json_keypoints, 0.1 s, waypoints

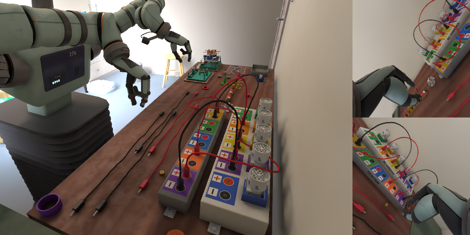R 521 -122 199, 4 -23 -97, 99 -11 7, 5, tips 13 26 104, 13 52 105, 5 37 63. L 519 232 219, 17 29 -94, -98 -3 -19, 11, tips 13 -22 105, 13 -56 105, 5 -36 62. Base. Camera 798 -531 437, -33 79 -51, 93 38 -1
{"right": {"points": [515.7, -94.5, 315.5, 508.2, -120.7, 198.0, 533.4, -123.6, 199.8], "thumb": [12.7, 26.4, 104.1], "index": [12.8, 52.3, 105.4], "middle": [5.5, 36.7, 62.6]}, "left": {"points": [498.5, 197.9, 331.9, 503.7, 231.7, 215.8, 534.6, 232.6, 221.7], "thumb": [12.5, -22.3, 104.5], "index": [12.7, -56.5, 105.4], "middle": [5.1, -36.2, 62.1]}, "base": [0.0, 0.0, 0.000]}

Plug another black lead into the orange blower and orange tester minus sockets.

{"right": {"points": [500.1, -57.9, 286.2, 490.5, -100.7, 173.8, 516.0, -103.0, 175.4], "thumb": [12.5, 26.3, 104.1], "index": [13.5, 51.6, 105.2], "middle": [5.4, 36.7, 62.8]}, "left": {"points": [488.7, 235.2, 307.4, 487.4, 284.3, 196.8, 518.9, 285.1, 201.3], "thumb": [13.0, -21.4, 104.9], "index": [12.7, -56.5, 105.3], "middle": [4.8, -36.1, 62.4]}, "base": [0.7, 0.3, 0.000]}
